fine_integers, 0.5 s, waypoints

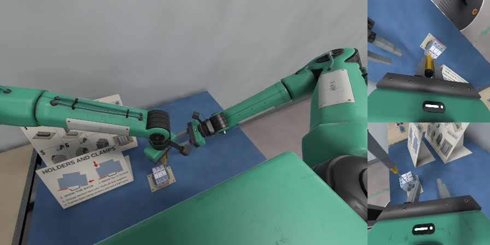R 465 -151 151, 22 84 -50, 97 -26 -1, 44. L 388 -63 198, 2 2 -100, -48 88 1, 17. Base. Camera 126 -33 724, 58 -25 -77, -40 -92 0
46479,-15050,15150,-18252,-13919,-10425,4449,38830,-6261,19784,-7660,30254,209,1729,0,0,0

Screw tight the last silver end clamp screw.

46476,-15063,15178,-18254,-13916,-10423,4449,38864,-6071,19562,9058,29980,99,0,8,-8,1
